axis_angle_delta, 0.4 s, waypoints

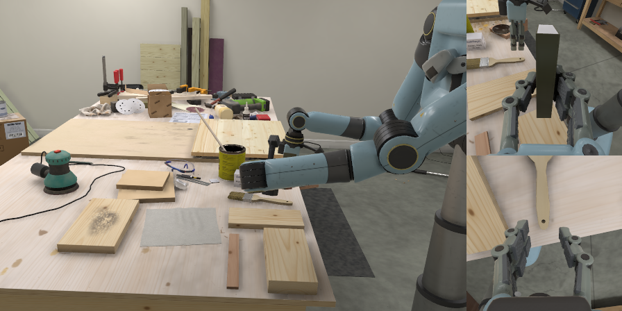R 422 -358 87, 8 -2 -100, -20 -98 0, 42. L 456 -82 215, -45 -83 -33, -89 45 6, 18. Camera 605 1017 660, 1 -94 -33, -100 -2 3

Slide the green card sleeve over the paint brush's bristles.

right position: 6.3 -1.3 -6.1; rotation: 0.37 -0.41 -0.83 0.5
left position: 0.0 0.0 0.0; gripper: 1.0
